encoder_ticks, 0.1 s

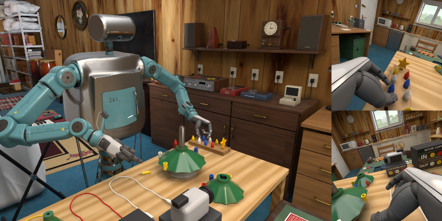R joints 12 58 -25 130 23 -40 101, 477 -186 932, 31 76 -57, 93 -37 0, 44, tips 15 6 125, 15 87 126, 6 44 74. L joints -7 64 -22 124 -13 -31 138, 455 272 855, 48 -66 -57, -81 -59 0, 13, tips 15 -27 125, 15 -66 126, 6 -43 74. Torso joints 286. Base. Camera 1116 -676 1345, -67 68 -29, 72 70 -2
2186,2705,1760,3530,2306,1598,3200,44,15,6,125,15,87,126,6,44,74,1966,2776,1794,3461,1896,1692,3613,13,15,-27,125,15,-66,126,6,-43,74,286,0,0,2048

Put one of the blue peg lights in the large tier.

2186,2705,1760,3530,2306,1598,3200,43,15,6,125,15,87,126,6,44,75,1982,2765,1780,3457,1900,1687,3601,12,15,-27,125,15,-66,126,6,-44,74,286,0,0,2048
